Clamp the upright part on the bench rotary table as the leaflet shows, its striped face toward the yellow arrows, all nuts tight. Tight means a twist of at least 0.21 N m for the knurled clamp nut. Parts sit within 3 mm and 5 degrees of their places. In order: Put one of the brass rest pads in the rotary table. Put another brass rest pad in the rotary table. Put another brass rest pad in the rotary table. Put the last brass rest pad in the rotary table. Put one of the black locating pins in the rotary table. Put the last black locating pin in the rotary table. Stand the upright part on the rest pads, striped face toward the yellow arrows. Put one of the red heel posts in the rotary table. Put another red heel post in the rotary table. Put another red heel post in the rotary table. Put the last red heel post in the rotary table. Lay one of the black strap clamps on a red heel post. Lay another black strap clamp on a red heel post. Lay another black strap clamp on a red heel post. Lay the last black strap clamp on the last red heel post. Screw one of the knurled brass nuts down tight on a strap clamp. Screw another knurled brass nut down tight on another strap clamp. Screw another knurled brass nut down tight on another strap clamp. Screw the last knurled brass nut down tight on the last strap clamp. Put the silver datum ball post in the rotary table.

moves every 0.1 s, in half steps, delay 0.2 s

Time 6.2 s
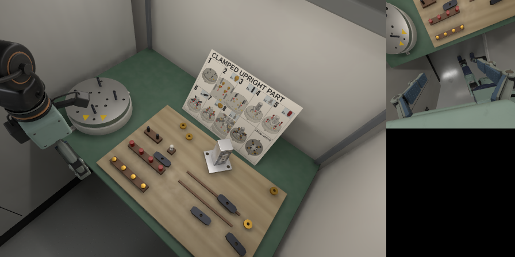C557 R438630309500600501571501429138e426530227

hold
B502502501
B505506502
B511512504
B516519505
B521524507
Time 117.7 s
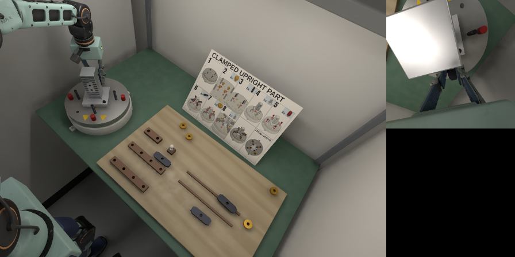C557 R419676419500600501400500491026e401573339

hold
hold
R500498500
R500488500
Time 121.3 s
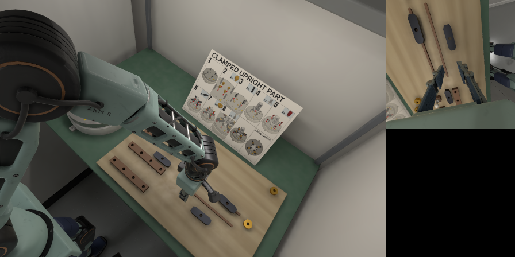C557 R520683302501600501439501421041e462547293

R534530466
R518530484
R505524496
R498514501
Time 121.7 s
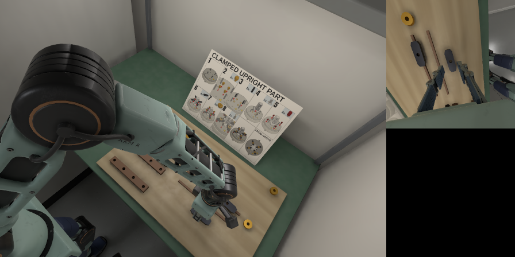C557 R531688290501600500439501421041e472553289

hold
hold
R500500500
hold
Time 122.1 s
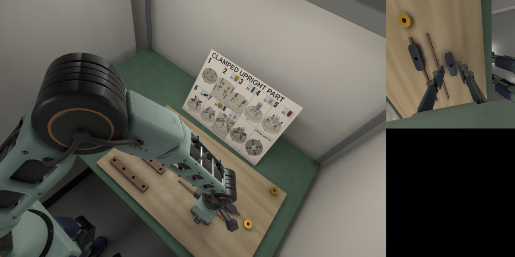C557 R531692290501600500439501421041e474555289

hold
R500512500500498500500
R499524498
R499528498
R499522498
R500514500
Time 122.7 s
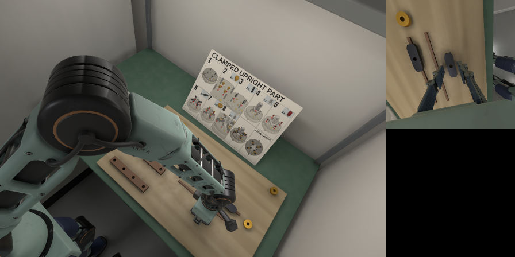C557 R531694289501600500440501420041e476556289

hold
hold
hold
hold
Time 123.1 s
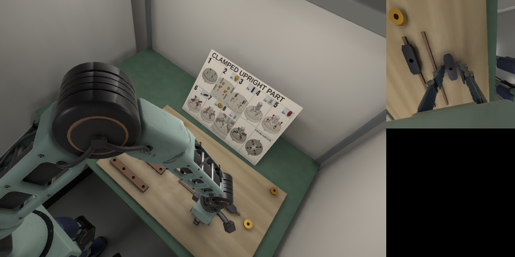C557 R531698289501600500440501420041e477558289

R500500500500500500460
hold
hold
hold
hold
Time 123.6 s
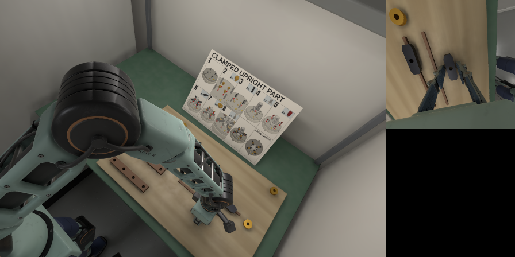C557 R531698289501600500440501420031e477558289

hold
R500498500
R500484500
R497466502
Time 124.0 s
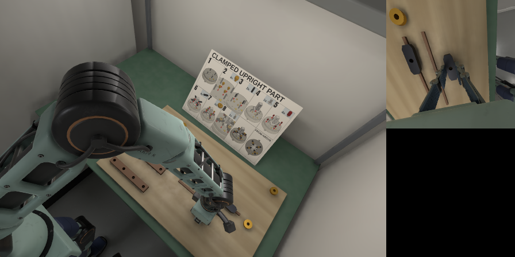C557 R531698289501600500440501420026e477558289

R482456516500498500500
R464456535500494500500
R438462553498488501500
R413470564498484501500
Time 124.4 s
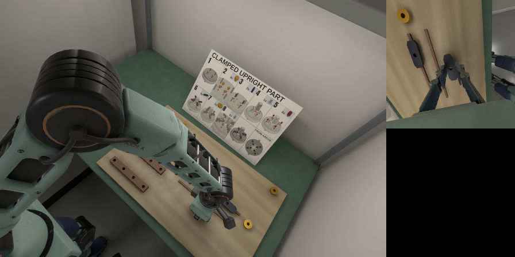C557 R529691292502600500441501419026e473554289

R402474566501482502500
R396476565501480502500
R395480561500480503500
R394482562500480503500
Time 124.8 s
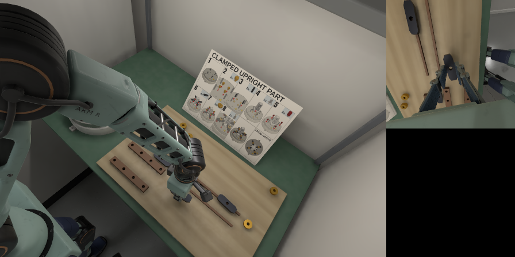C557 R509684306502600500451501413026e459545293

R394482559500480503500
R394482559501480502500
R394482559501480502500
R394482559500480503500
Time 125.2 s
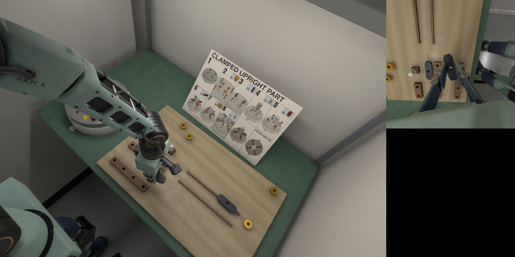C557 R486680319501600500465501406026e444538294

R395482561500480503500
R395482561501480502500
R399480563501482502500
R399480565501482502500
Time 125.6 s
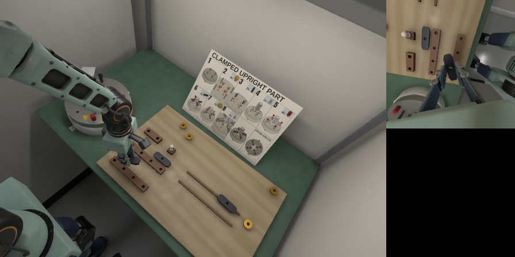C557 R462676332501600500480501402026e431535293

R401480569500480500500
R401480569501480502500
R402478573501480502500
R406478578501482502500
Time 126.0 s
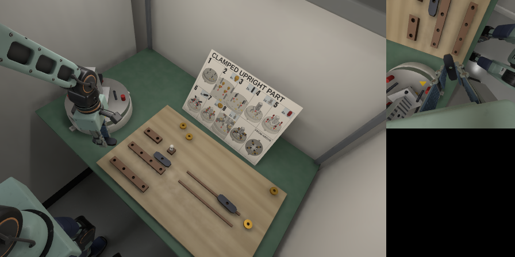C557 R440672347501600501495501400026e422534294

R411478584501486502500
R418478586501488502500
R421476591
R428478596
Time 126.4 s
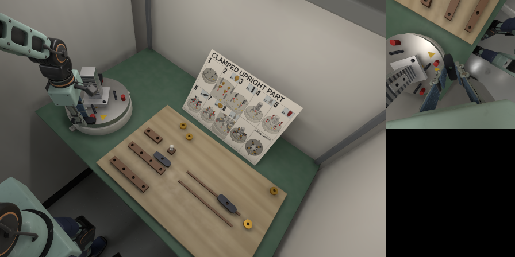C557 R419667365501600501507501400026e415536299

R440482602
R455486603
R476492590
R493502569
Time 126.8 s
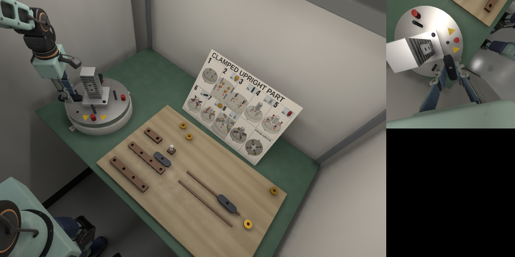C557 R404663386500600500509500400026e409543311

R503514540
R508524517
R505522504
R502516499
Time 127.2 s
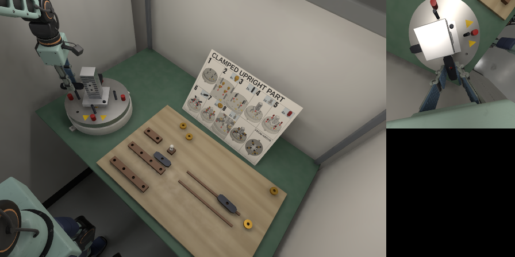C557 R402664399500600501509501400026e408551322

R502508499
R500502500
hold
hold
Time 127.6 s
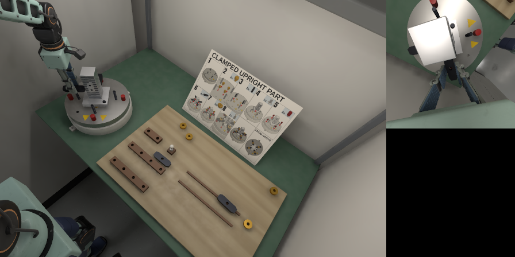C557 R403668399500600501509501400026e408552323

hold
R500500500
R500504500
R500508500
R500508500
R500510500
R500510500
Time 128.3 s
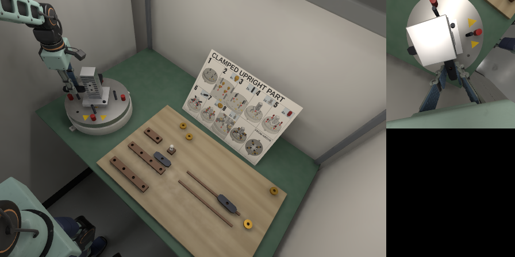C557 R403669399500600501509501400026e408553324

R500510500
R502508499
R502508499
R500510500
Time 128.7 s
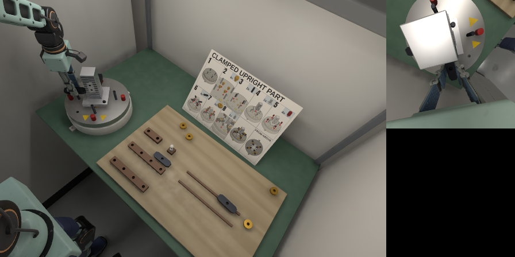C557 R403671399500600501509501400026e408554325

R500510500
R500508500
R500508500
R500510500
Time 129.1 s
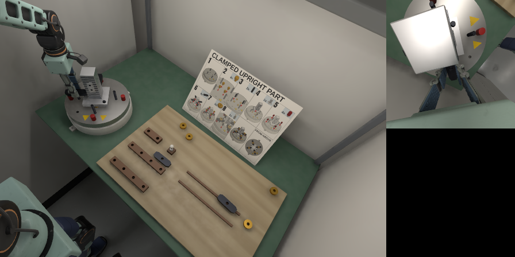C557 R403674399500600501509501400026e408555326

R500510500
R500510500
R500508500
hold
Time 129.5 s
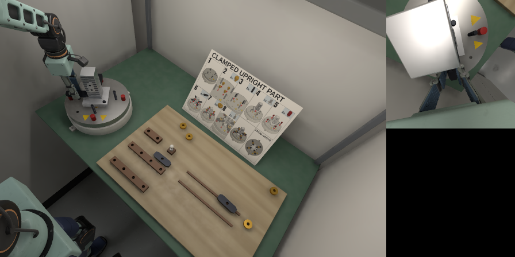C557 R403676399500600501509501400026e407556326

hold
R500500500
hold
hold
hold
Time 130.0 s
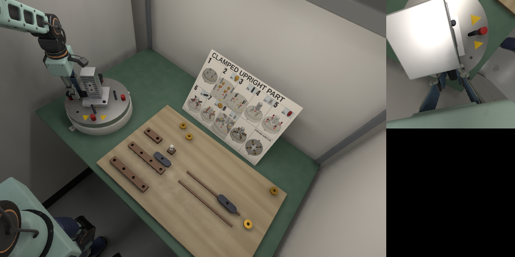C557 R403676399500600501509501400026e407556327

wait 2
R500502500500500500540
R500502500500500500540
R500500500500500500540
R500498500500500500540
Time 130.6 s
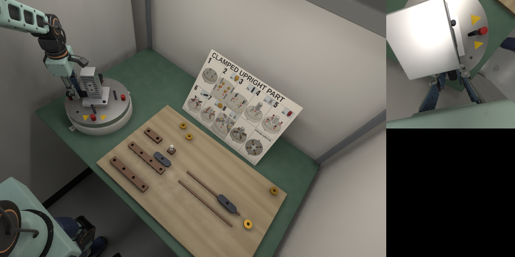C557 R403676399500600501509501400034e407556327

R500498500500500500540
R500500500500500500528
hold
hold
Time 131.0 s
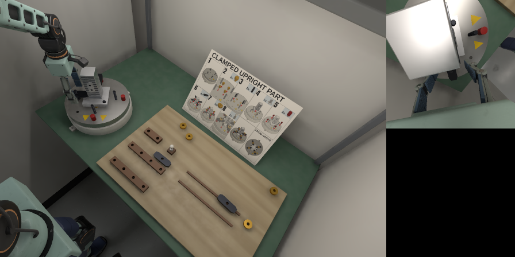C557 R403676399500600501509501400088e407556327

R500494500
R500482500
R500470500
R500460500
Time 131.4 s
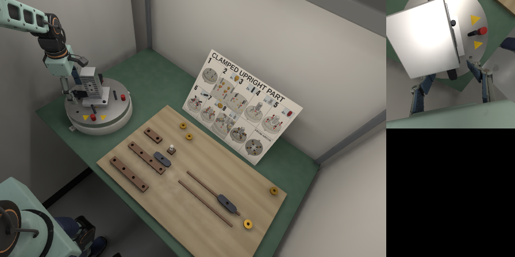C557 R403675399500600501509501400095e407556326

R501458489500498500500
R500466464500494500500
R510478434500488500500
R529490407500480497500
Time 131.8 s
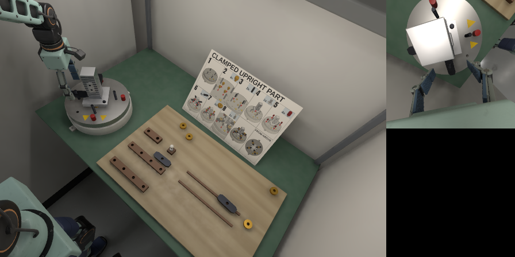C557 R403667397500600502510502401095e408552323

R552502397500474497500
R569508399499474498500
R584514412499474498500
R595516427499474498500
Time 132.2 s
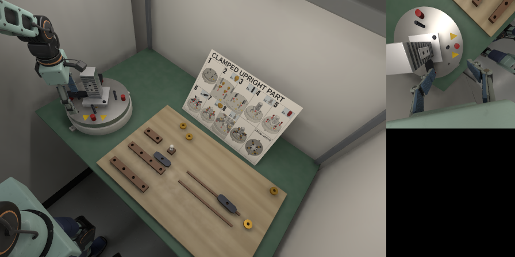C557 R411665377501600503526503404095e411541309

R604516435499474498500
R607516445499476498500
R611518455499476498500
R615520459500474497500
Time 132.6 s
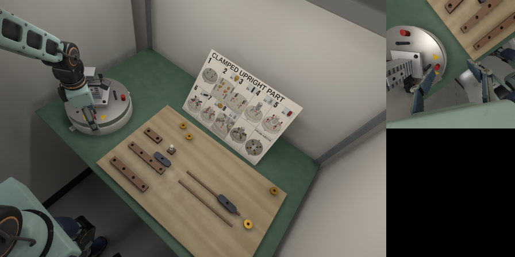C557 R432669361502600504545503411095e420536299

R618522462499474496500
R617522468499474496500
R616524474500474497500
R616528471500474497500
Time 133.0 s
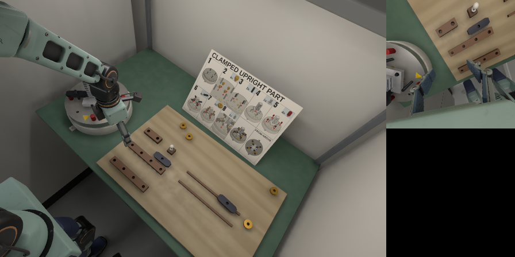C557 R458673353503600504561502421095e430537298

R611534470501476494500
R601538470501478494500
R579542472500484497500
R554546478
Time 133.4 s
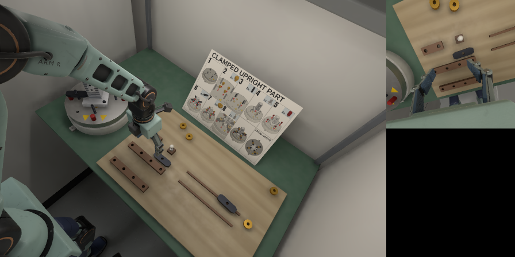C557 R483680346504600505575501434095e445541299

R529544485
R511534494
R502522499
R498510501
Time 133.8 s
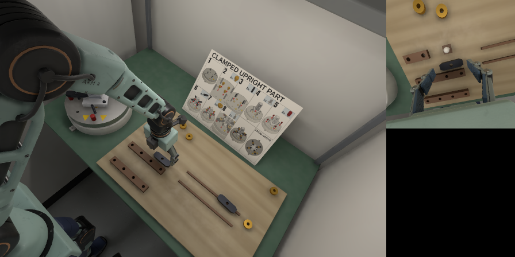C557 R494690342504600505579500438095e456548301

hold
R499500498
hold
hold
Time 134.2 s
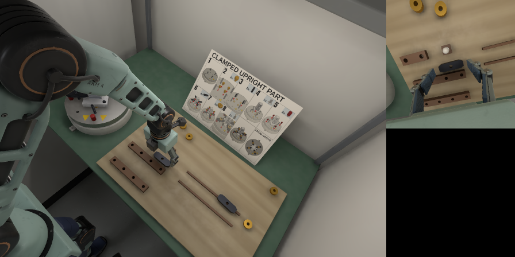C557 R493692342504600506578500438095e457549303

hold
R500512500
R500526500
R500530500
R500524500
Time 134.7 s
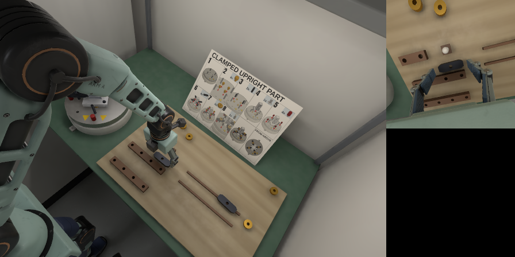C557 R493694342504600505578500438095e458550303

R500516500
R500506500
hold
hold
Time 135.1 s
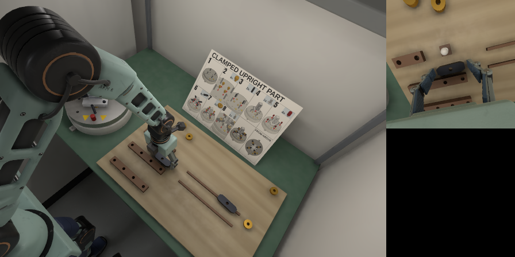C557 R493698342504600505578500438095e460553306

hold
R500500500500500500460
R500500500500500500460
R500500500500500500460
R500500500500500500460
R500500500500500500460
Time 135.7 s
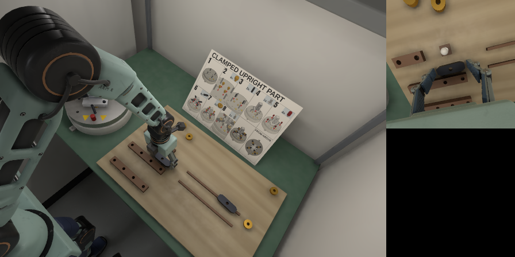C557 R493698342505600506578500438088e460553306

R500500500500500500490
R500492500500500500490
R500474500500500500490
R502462499500494500500
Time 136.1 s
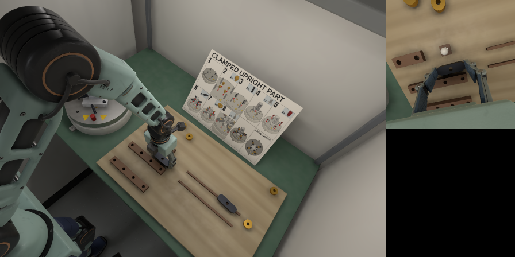C557 R493698342505600506578500438079e460553306

R505462496500482500500
R514470495498468501500
R525480496498456501500
R533490497498446501500
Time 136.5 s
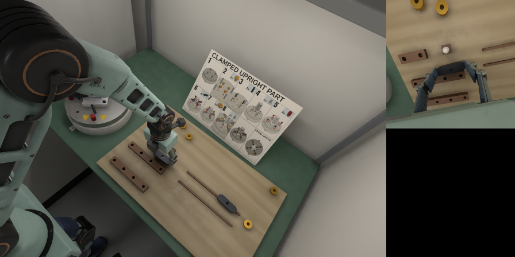C557 R494692342504600506582500443079e458549302

R540498499500438500500
R541500504500436500500
R540502507500436500500
R540502509502436499500
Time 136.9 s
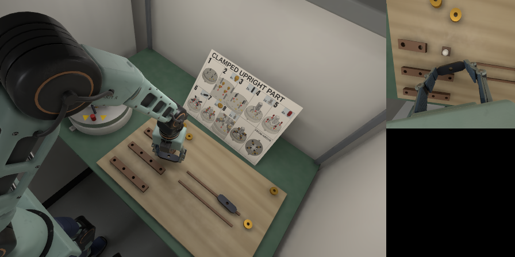C557 R501689341502600505598499480079e464550296

R540500512502436499500
R537500512502440499500
R533500513502446499500
R530504510503458500500
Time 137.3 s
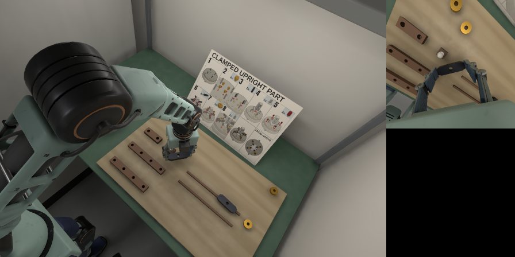C557 R510689343499600505596499530079e473555292

R530514510501474502500
R525522506500488500500
R514526505
R503524500
